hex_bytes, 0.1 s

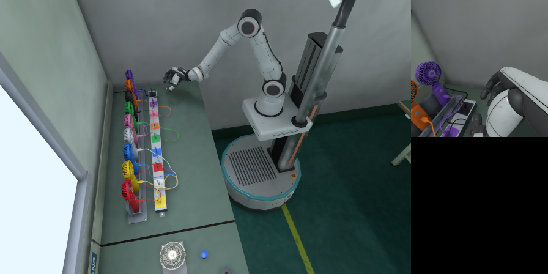R -274 1021 1284, -71 68 -17, -29 -6 96, 22, tips 23 36 155, 24 98 156, 9 61 106, -14 57 94, -30 55 84. Base. Camera 1137, -1 77 64, 100 1 0

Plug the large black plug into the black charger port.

7FF7B87CA8777B9761D64800800800800800800800800800800800800800800800800800800
